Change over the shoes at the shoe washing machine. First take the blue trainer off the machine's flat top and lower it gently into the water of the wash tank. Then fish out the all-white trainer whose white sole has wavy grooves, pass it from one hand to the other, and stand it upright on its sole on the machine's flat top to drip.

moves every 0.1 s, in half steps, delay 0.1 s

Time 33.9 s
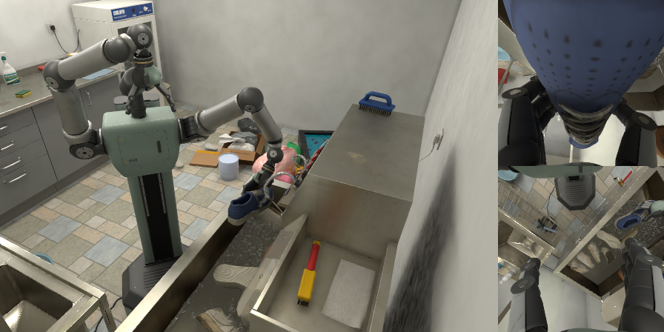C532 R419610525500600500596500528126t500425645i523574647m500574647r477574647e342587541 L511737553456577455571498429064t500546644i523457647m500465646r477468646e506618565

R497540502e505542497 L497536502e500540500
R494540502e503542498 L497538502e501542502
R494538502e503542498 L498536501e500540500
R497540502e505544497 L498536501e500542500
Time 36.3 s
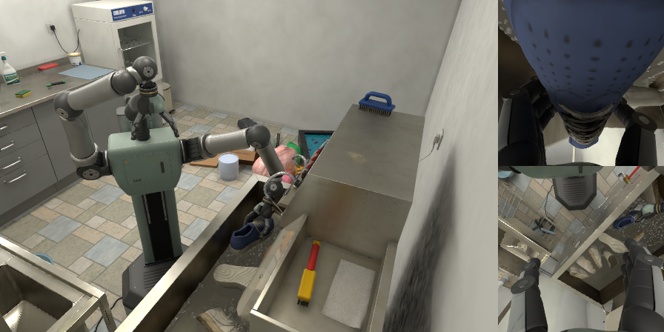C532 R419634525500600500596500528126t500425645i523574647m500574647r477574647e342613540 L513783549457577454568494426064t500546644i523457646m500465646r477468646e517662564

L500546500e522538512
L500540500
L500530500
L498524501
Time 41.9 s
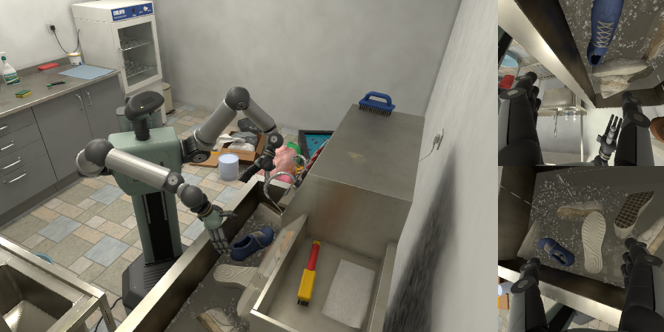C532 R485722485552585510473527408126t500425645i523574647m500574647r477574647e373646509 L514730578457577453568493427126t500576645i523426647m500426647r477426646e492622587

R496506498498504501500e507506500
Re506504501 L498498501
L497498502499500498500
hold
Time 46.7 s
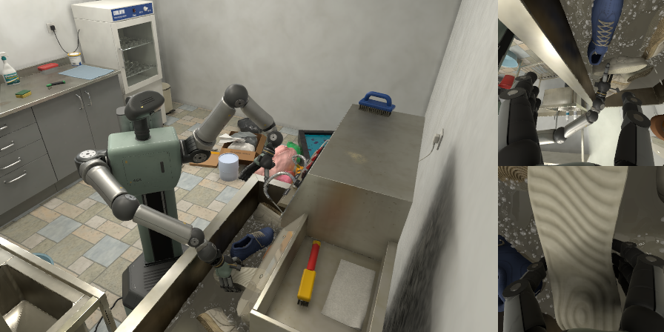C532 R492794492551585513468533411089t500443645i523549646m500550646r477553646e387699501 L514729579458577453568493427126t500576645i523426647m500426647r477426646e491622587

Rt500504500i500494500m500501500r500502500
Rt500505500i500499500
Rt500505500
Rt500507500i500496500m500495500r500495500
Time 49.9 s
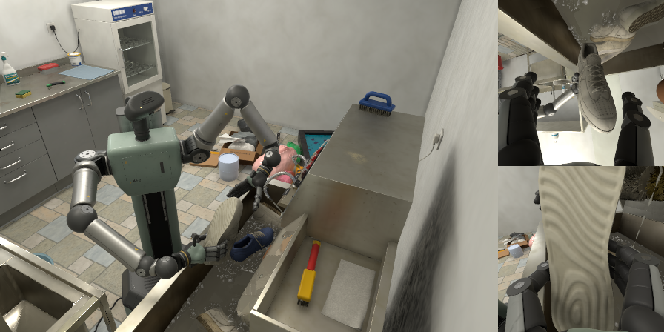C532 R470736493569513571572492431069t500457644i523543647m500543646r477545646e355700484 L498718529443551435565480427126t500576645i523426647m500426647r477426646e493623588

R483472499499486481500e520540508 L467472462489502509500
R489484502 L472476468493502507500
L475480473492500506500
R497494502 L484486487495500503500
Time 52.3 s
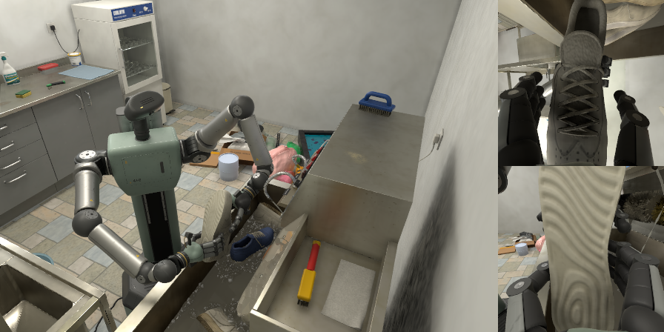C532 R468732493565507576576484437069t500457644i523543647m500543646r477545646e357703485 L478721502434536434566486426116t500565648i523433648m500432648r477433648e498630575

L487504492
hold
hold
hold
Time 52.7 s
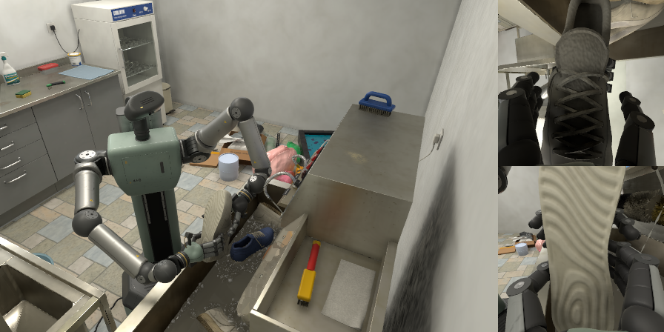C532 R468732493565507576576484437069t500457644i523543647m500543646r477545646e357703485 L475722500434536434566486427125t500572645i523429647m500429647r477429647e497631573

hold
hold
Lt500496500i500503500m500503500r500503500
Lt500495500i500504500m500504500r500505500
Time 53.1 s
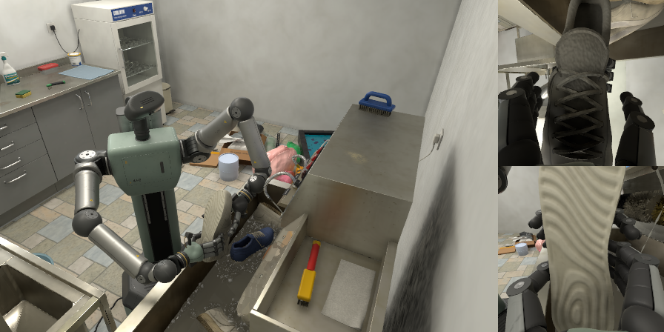C532 R468732493565507576576484437069t500457644i523543647m500543646r477545646e357703485 L475722500435536434566486427126t500573645i523429647m500429647r477429647e497631573

Lt500495500
Lt500496500i500504500m500504500r500504500
Li500504500m500504500r500504500
Lt500497500r500504500
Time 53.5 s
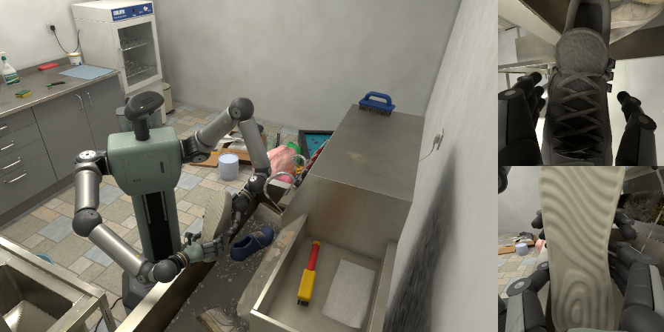C532 R468732493565507576576484437069t500457644i523543647m500543646r477545646e357703485 L475722500434536434566486427116t500568645i523433647m500434647r477434647e497631573

Li500503500m500503500r500504500
Lt500497499i500503499m500503499r500504499
Li500503499m500503499r500504499
Lt500497500i500504500m500503500r500504500
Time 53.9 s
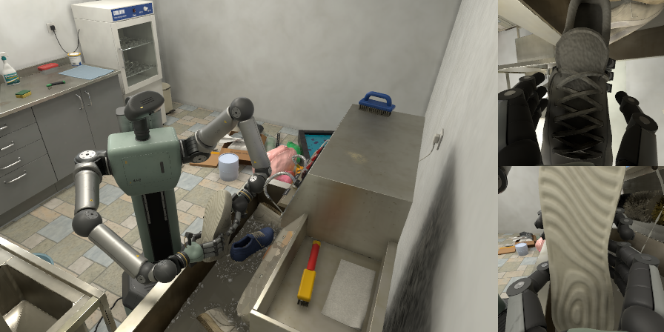C532 R468732493565507576576484437069t500457644i523543647m500543646r477545646e357703485 L475722500434536434566486427109t500565645i523438647m500438647r477439647e497631573

Lt500497500i500505500m500505500r500505500
Lt500496500i500505500m500505500r500506500
Lt500496500i500505500
Lt500496500i500505500m500505500r500505500
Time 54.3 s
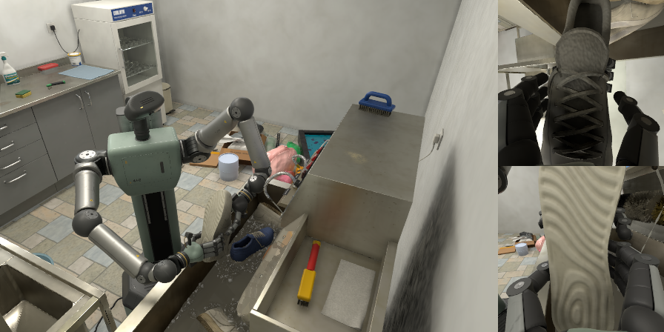C532 R468732493565507576576484437069t500457644i523543647m500543646r477545646e357703485 L475722500434536434566486427099t500561645i523444647m500444647r477446646e497631573

Lt500496500i500505500m500505500r500501500
Lt500496500i500505500m500505500
Lt500496500i500505500m500505500
Lt500496500i500505500m500505500
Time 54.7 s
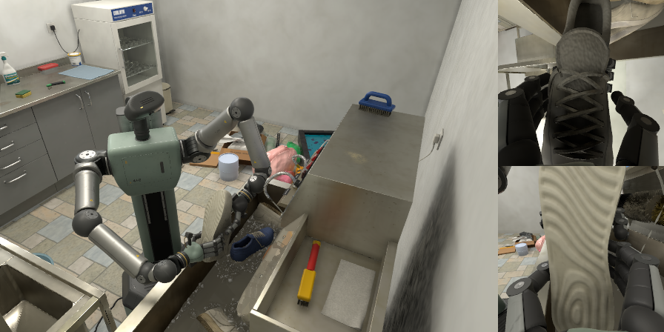C532 R468732493565507576576485437069t500457644i523543647m500543646r477545646e357703485 L475722500434536434566486427091t500557645i523449647m500449647r477447646e497631573

Lt500496500i500505500m500505500
Lt500495500i500505500m500505500
Li500505500m500501500
Lt500496500i500505500
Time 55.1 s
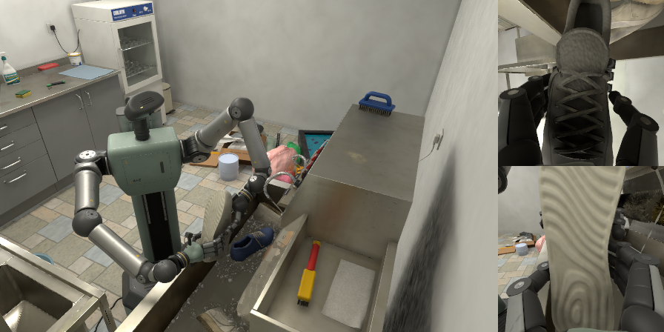C532 R468732493565507576576485437069t500457644i523543647m500543646r477545646e357703485 L475722500434536434566486427082t500553645i523455647m500453646r477447646e497631573

Lt500496500i500501500
Lt500496500
R497496502499498498500 Lt500496500
hold
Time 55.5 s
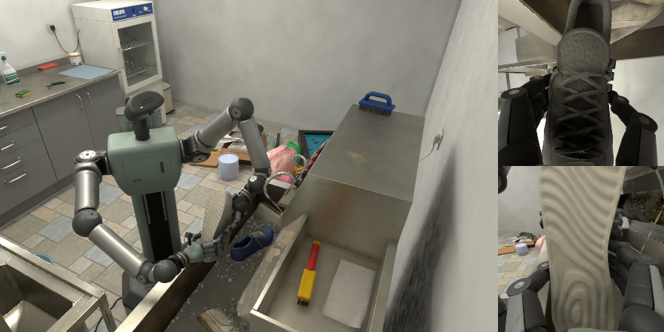C532 R468732493565507576576485437069t500457644i523543647m500543646r477545646e357703485 L475722500434536434566486427079t500549645i523455647m500453646r477447646e497631573

Lt500497500
hold
Lt500498500
Lt500498500
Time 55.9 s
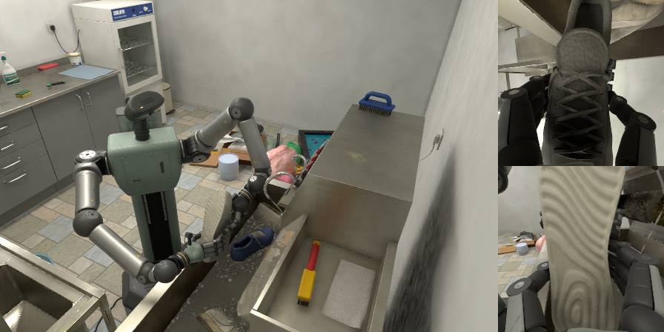C532 R468732493564507576576484437069t500457644i523543647m500543646r477545646e357704485 L475722500435536434567486427076t500546645i523455647m500452646r477447646e497631573

hold
Lt500498500
hold
Lt500496500
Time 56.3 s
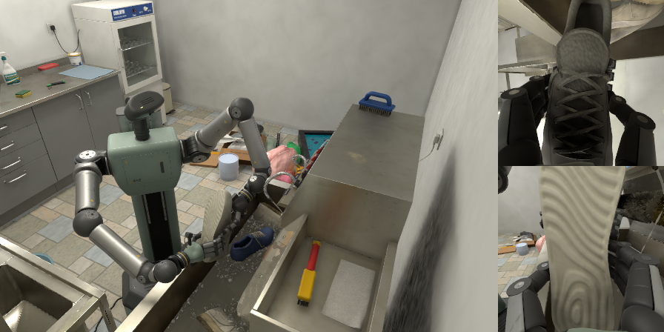C532 R468732493564507576576484437069t500457644i523543647m500543646r477545646e357704485 L475722500435536434567486427075t500545645i523455647m500452646r477447646e497631573

Lt500496500
Lt500496500
Lt500496500
Lt500496500
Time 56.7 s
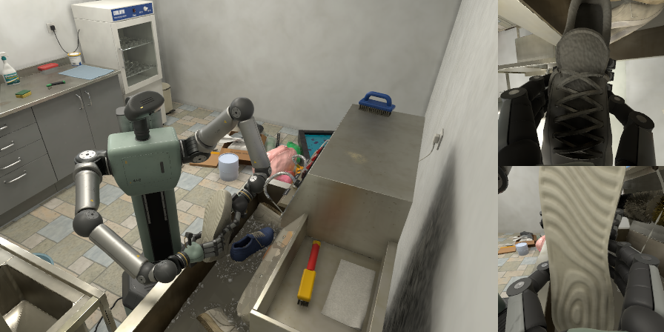C532 R468732493564507576576484437069t500457644i523543647m500543646r477545646e357704485 L475722500435536434567486427072t500542645i523455647m500452646r477447646e497631573

Lt500501500
Lt500488498i500507500m500507500r500508501
Lt500474494i500515499m500515499r500516500
Lt500463489i500521498m500521499r500522500
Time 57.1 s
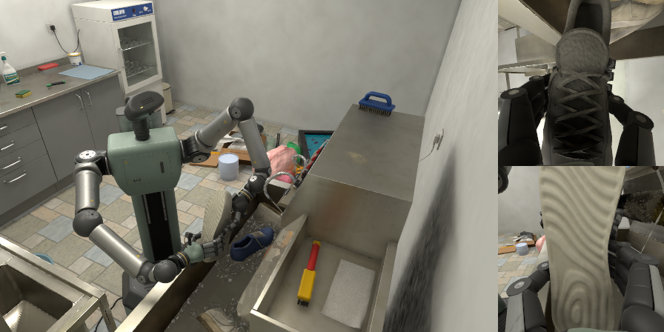C532 R468732493564507576576484437069t500457644i523543647m500543646r477545646e357704485 L475722500435536434567486427070t500540645i523456647m500453647r477448647e497631573

Lm500520498
Lt500464489i500522497m500522498r500523499
hold
hold
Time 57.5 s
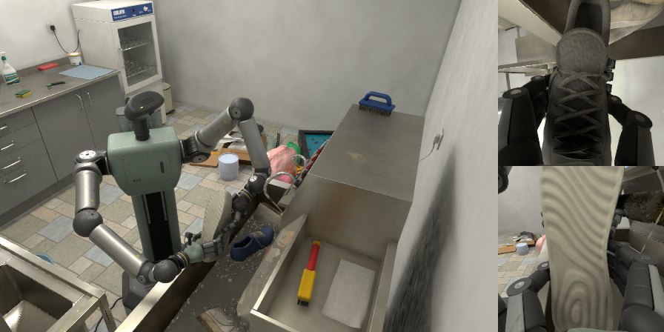C532 R468732493564507576576484437067t500457644i523542647m500542647r477544646e357704485 L475722500435536434566486427066t500538644i523457647m500455647r477449647e497631573

R498498504t500518498i500488499m500489499r500490500
Rt500499500i500500501m500500501r500500501
Ri500501500m500501500r500501500
hold
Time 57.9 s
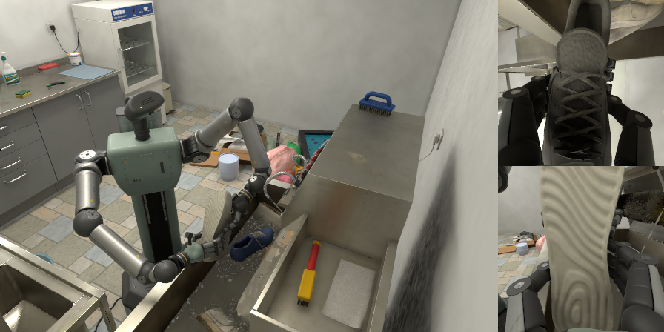C532 R468732493564507576576484437070t500456644i523542647m500544647r477545647e357704485 L475722500435537434567486427066t500538644i523457647m500455647r477449647e497631573

Rt500500499i500501500m500500499r500500499
Rt500499500i500501500m500501500r500501500
Rt500496500i500506500m500504500r500504500
Rt500491501i500510500m500509500r500509500
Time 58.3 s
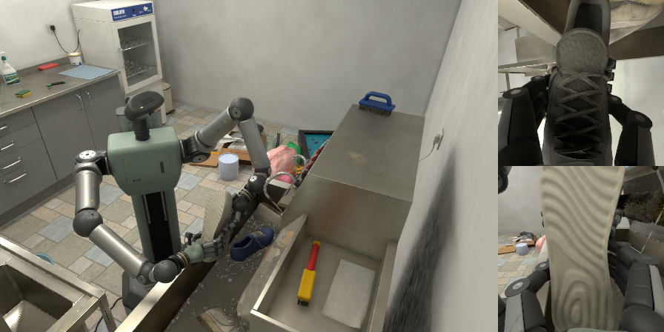C532 R468732493564506576576484437073t500454644i523543647m500545647r477547646e357704485 L475722500435537434567486427066t500538645i523457647m500455647r477449647e497631573

Rt500488501i500516499m500510500r500510500
R497498502t500489501i500520499m500510500r500510500
Ri500521498m500506500r500506500
Rt500496500i500522497m500503500r500502500
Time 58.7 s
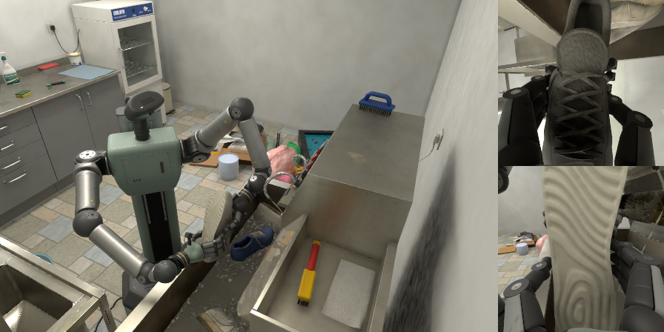C532 R467732493564506576576484437095t500444645i523548647m500556647r477557647e357704485 L476722500435537433567486427067t500539645i523458647m500455647r477449647e497631573

Ri500522497
Ri500522496r500499500
Ri500523496
Ri500523495 Li500520497m500520497r500520498
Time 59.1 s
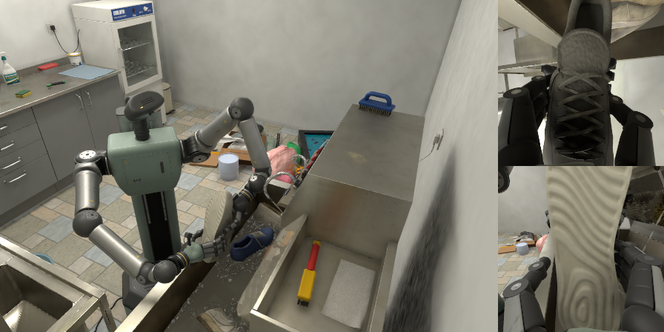C532 R467732493564506577576483438098t500441645i523552648m500557647r477558647e357704485 L476722499435537433567486427067t500540645i523458647m500456647r477450647e497631573

Ri500524494
Ri500524494
Ri500525494
Ri500525493 Lt500462488i500518497m500518498r500519499
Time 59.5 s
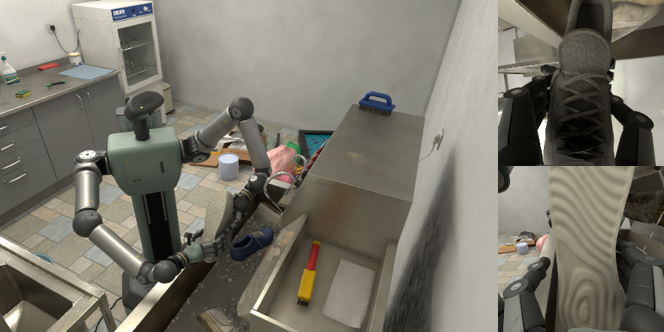C532 R467732493564506577576483438098t500441645i523554647m500557647r477558647e357704485 L476722499436537433567485428067t500541645i523459647m500457647r477451647e497630573

hold
R490494485t500497500i500529492m500503500r500503500
R469490461t500493500i500533490m500507500r500506500e499522503
R451492444t500490500i500511498m500510500r500510500e496534505
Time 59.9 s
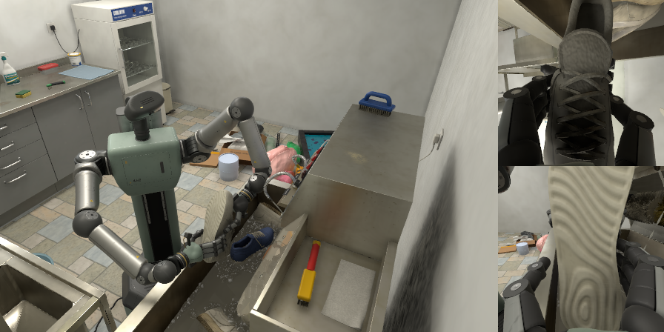C532 R466732492564506576576483437099t500441645i523568645m500558647r477558647e356704485 L476722500435537433567486427067t500541644i523459646m500456647r477451647e497631573

R444494438t500489500i500495504m500511500r500511500e496544508
R445494443t500491501i500491507m500509500e494544506
R451494451t500493500i500493505m500507500r500507500
R457494457502500499500t500495500 L499486498504500495500
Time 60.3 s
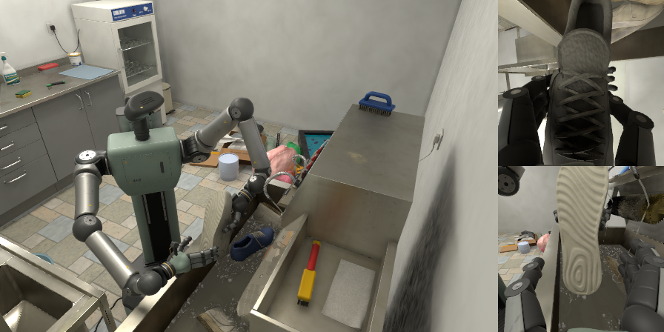C532 R454731477564507576576484437126t500428646i523577645m500572647r477571647e354712486 L475722500435537434567486427067t500540644i523459646m500456647r477450647e497631573

R463494462t500497499 L502468492510500486500
R473496477 L503450486515500476500e408446485
L507436481519500468500e375440475
R494496502 L508426476523500463500e359452472
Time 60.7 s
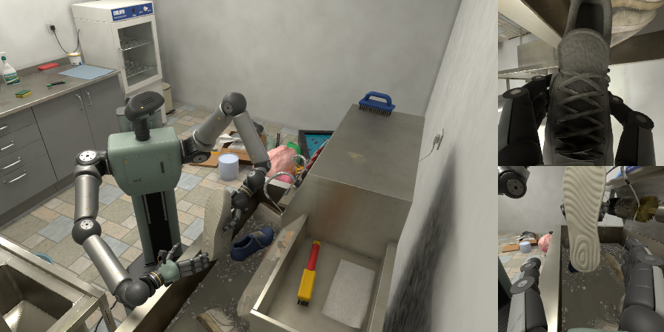C532 R448730470565506576576484437126t500425645i523575646m500574647r477574647e353715486 L476717498439547437565485426067t500540644i523459646m500456647r477450647e486623572

L510420472527500461500e354470468
L512416471527500458500e366486469
L508422473527502461500
L507426474523502463500
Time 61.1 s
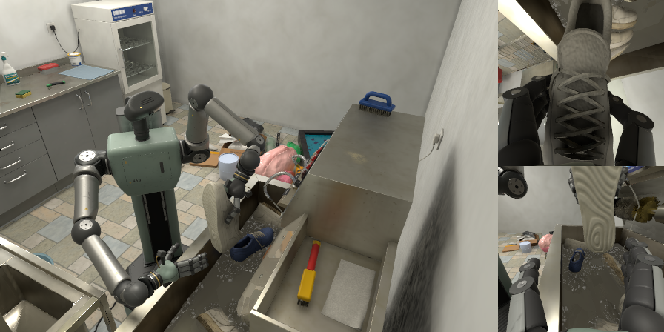C532 R448730470564506576576484437126t500424645i523575646m500574647r477574647e353715486 L479699491460577451559481421067t500540644i523459646m500456647r477450647e449615566

R501498504 L508432476521500467500
L507438478519500468500
L507446481517500472500
L504452485515500476500
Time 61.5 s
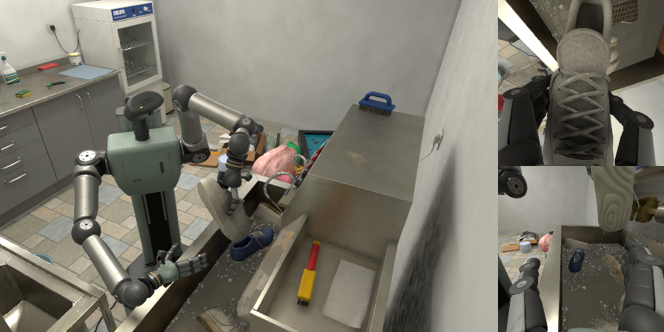C532 R448730470564506576576484437126t500424645i523575646m500574647r477574647e353715486 L481687486478591464554480418067t500540644i523459646m500456647r477450647e442615565

L504458488513500479500
L503468491509500484500
hold
hold
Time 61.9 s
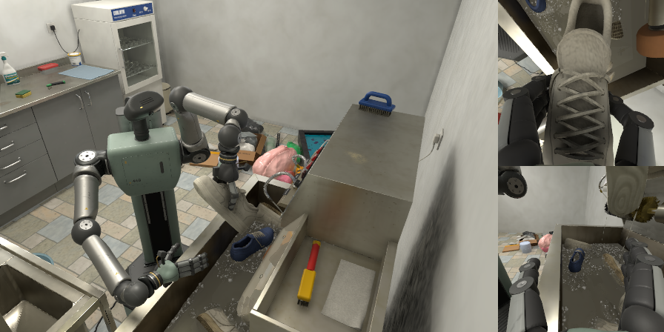C532 R448730470564506576576484437126t500424645i523575646m500574647r477574647e353715486 L483678483494596474551480416067t500540644i523459646m500456647r477450647e440616563

hold
hold
hold
hold
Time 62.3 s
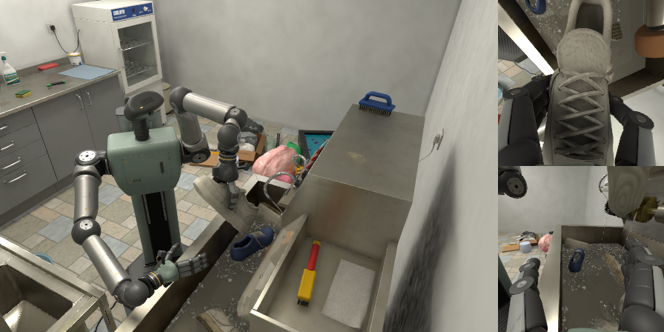C532 R448730470564506576576484437126t500424645i523575646m500574647r477574647e353715486 L483678483494596473551480416067t500540644i523459646m500456647r477450647e440616563

L498496504
hold
hold
hold
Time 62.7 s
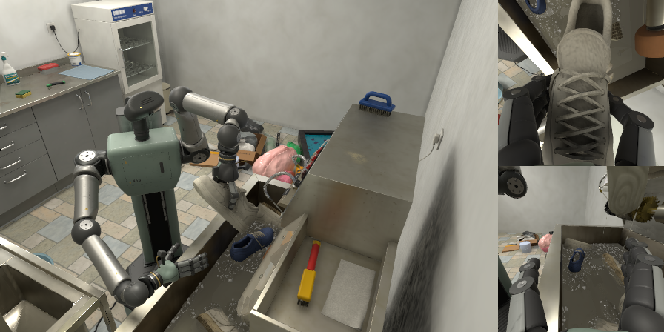C532 R448730470564506576576484437126t500424645i523575646m500574647r477574647e353715486 L483678483494596473551480416067t500540644i523459646m500456647r477450647e440616563

R498494504 L498492504
R498488504e504492502 L498486504e511490498
R497480502e504484502 L499478503e509480496
R498472504e507478503 L499472503e508474494
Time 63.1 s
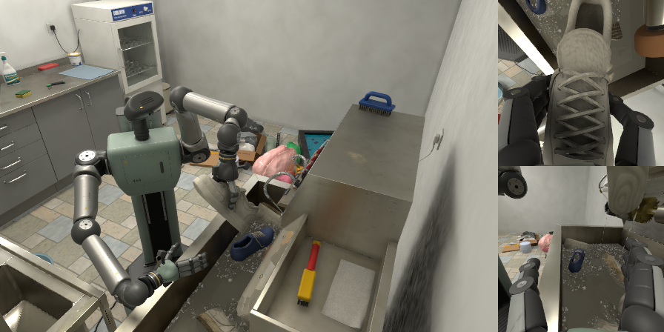C532 R448729470564506576576484437126t500424645i523575646m500574647r477574647e352713486 L483676483493596473551480416067t500540644i523459646m500456647r477450647e440614564

R498466504e507472503 L498466504500500500500e507470493
R498460504e506464501 L498458504e507464493
R498452504e504460502 L499452503e509460496
R498448504e503458501 L498448504e513460498
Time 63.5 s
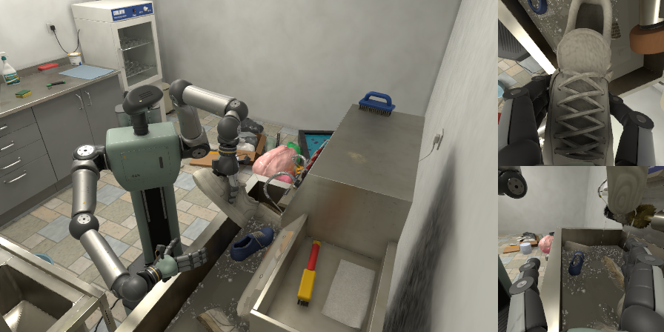C532 R448722470564506576576484437126t500424645i523575646m500574647r477574647e352707486 L483670483493596474551481416067t500540644i523459646m500456647r477450647e440608564

R498448504e503460501 L498448504e511460498
R498452504e504462502 L497450502e509460496
R498458504e507464503 L498456501e508462494
R498458504e507464503 L499458503e507462493
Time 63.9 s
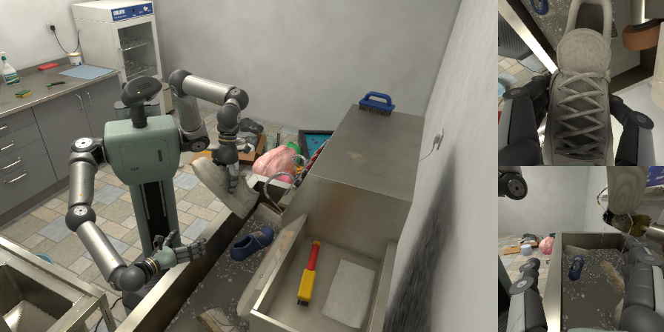C532 R448712470564506576576484437126t500424645i523575646m500574647r477574647e352697486 L483659483493596474551481416067t500540644i523459646m500456647r477450647e441599564

R498458504e506464501 L498458504e506462494
R498456504e504464502 L498456504e507462496
R498458504e504464502 L498456504e507462496
R498460504e507466503 L498458504e507462496
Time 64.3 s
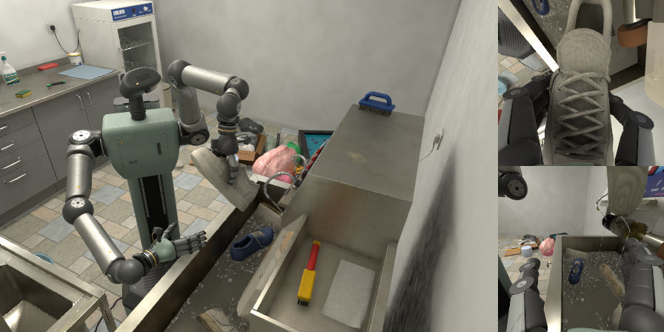C532 R448703470564506576576484437126t500424645i523575646m500574647r477574647e352688486 L483651483493596474551481416067t500540644i523459646m500456647r477450647e441590564

R498458504e507464503 L497456502e508462494
R498456504e507464503 L497456502e508462494
R498458504e507464503 L498458504e507462493
R498460504e507466503 L498458504e506462494
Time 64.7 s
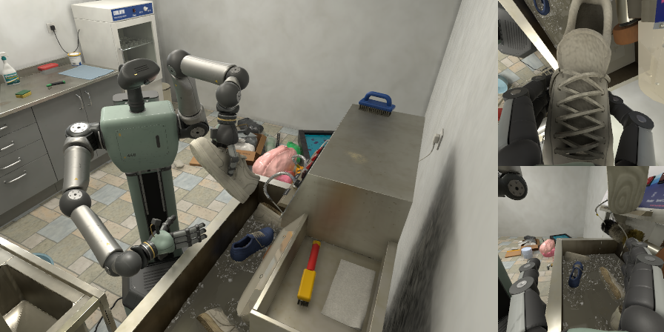C532 R448694470564506576576484437126t500424645i523575646m500574647r477574647e352679486 L483642483493596474551481416067t500540644i523459646m500456647r477450647e441581564

R498460504e507464503 L498458504e506462494
R496456505e504462502 L498454504e508460494
R496456505e504462502 L499454503e508460494
R498454504e507462503 L498452501e508460494
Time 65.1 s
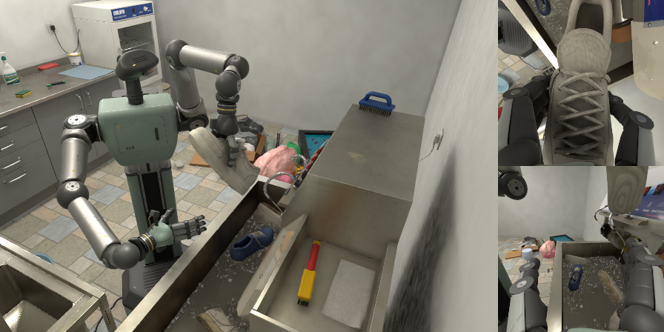C532 R448684470564506576576484437126t500424645i523575646m500574647r477574647e352668486 L483632483493596474551481416067t500540644i523459646m500456647r477450647e441570564

R498458504e507464503 L498456504e508462494
R498460504e507466503 L498458504e506462494
R498456504e507462503 L498456504e507460496
R498454504e507462503 L498454504e508460494
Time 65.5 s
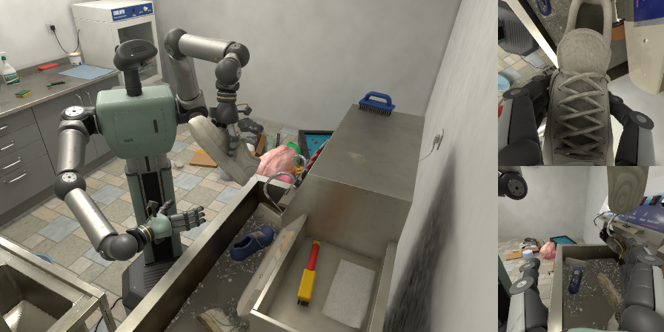C532 R448675470564506576576484437126t500424645i523575646m500574647r477574647e352659486 L483623483493596474551481416067t500540644i523459646m500456647r477450647e441561564

R498454504e506460501 L498452504e508460494
R496456505e506462501 L498454504e508460494
R496458505e507464503 L497456502e508462494
R498458504e507464503 L497456502e507462493
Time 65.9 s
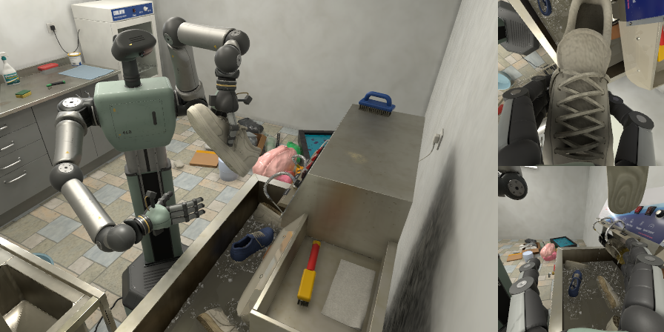C532 R448666470564506576576484437126t500424645i523575646m500574647r477574647e352650486 L483613483493596474551481416067t500540644i523459646m500456647r477450647e441552564

R498456504e507464503 L498456504e507462493
R498456504e507464503 L498458504e508462494
R498458504e507464503 L498458504e508462494
R496458505e507464503 L498456504e508462494
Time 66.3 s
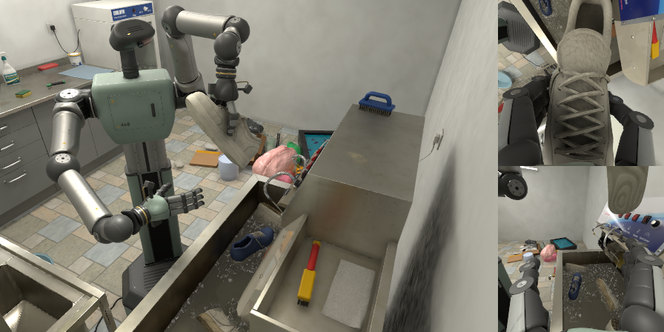C532 R448658470564506576576484437126t500424645i523575646m500574647r477574647e352643486 L483606483493596474551481416067t500540644i523459646m500456647r477450647e441545564

R496458505e507466503 L498456504e508462494
R498458504e507464503 L498456504e507462493
R499462506e508466504 L498460504e504464492
R497468507e509470506 L498468504e503464491
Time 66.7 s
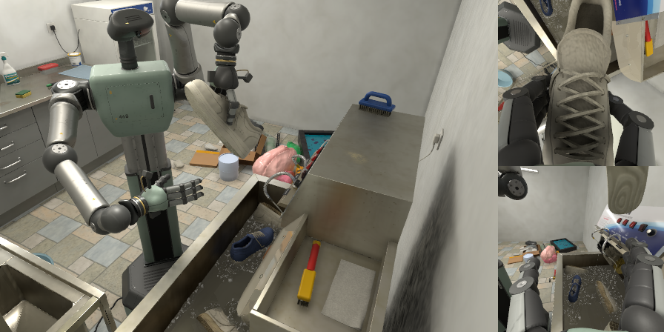C532 R448648470564506576576484437126t500424645i523575646m500574647r477574647e352632486 L483596483493596474551481416067t500540644i523459646m500456647r477450647e441534564

R496476505e509478506 L498474504e503472491
R498484504e508488504 L498482504e504486492
R498490504e507496503 L498488504e507496493
Re507502503 Le508500494
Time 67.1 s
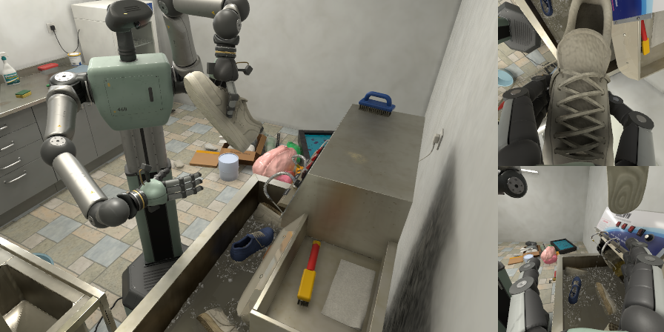C532 R448644470564506576576484437126t500424645i523575646m500574647r477574647e352628486 L483592483493596474551481416067t500540644i523459646m500456647r477450647e440530563

hold
hold
L523498509504500495500
L548500514508500490500
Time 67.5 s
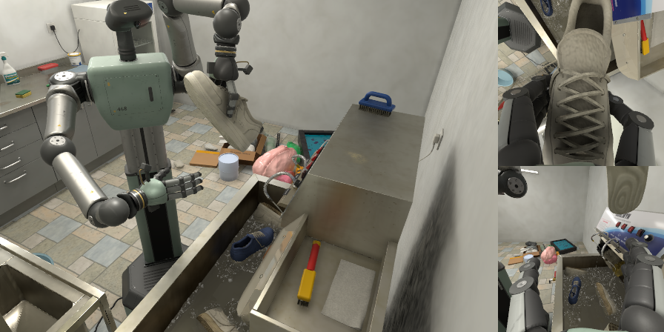C532 R448644470564506576576484437126t500424645i523575646m500574647r477574647e352628486 L483592483494596474551481416067t500540644i523459646m500456647r477450647e440530563

L569502517510500486500
L584504521512500482500
L598504524514498478500
L606504525518498476500
